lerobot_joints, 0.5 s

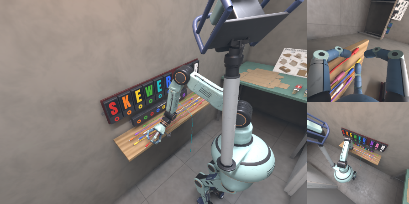R joints -18 49 114 -79 -55 30, 372 353 832, -2 87 -50, 33 48 81, 35, tips 0 -26 133, 22 12 132, -22 13 133. Torso joints 271. Base. Camera -243 711 1661, 68 -47 -56, -62 -78 -10
{"j1.pos": -17.7, "j2.pos": 48.5, "j3.pos": 114.4, "j4.pos": -79.4, "j5.pos": -55.5, "j6.pos": 30.3, "grip.pos": 25, "thumb_x.pos": 0.0, "thumb_y.pos": -25.8, "thumb_z.pos": 132.6, "index_x.pos": 21.9, "index_y.pos": 12.4, "index_z.pos": 132.2, "middle_x.pos": -22.0, "middle_y.pos": 12.7, "middle_z.pos": 132.7, "t1.pos": 271.1, "forward.pos": 0.0, "left.pos": 0.0, "turn_left.pos": 0.0}

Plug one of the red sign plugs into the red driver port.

{"j1.pos": -20.9, "j2.pos": 52.4, "j3.pos": 113.6, "j4.pos": -70.2, "j5.pos": -56.3, "j6.pos": 25.8, "grip.pos": 25, "thumb_x.pos": 0.0, "thumb_y.pos": -25.8, "thumb_z.pos": 132.6, "index_x.pos": 21.6, "index_y.pos": 12.6, "index_z.pos": 131.4, "middle_x.pos": -22.0, "middle_y.pos": 12.6, "middle_z.pos": 132.8, "t1.pos": 271.1, "forward.pos": 0.1, "left.pos": 0.0, "turn_left.pos": 0.0}
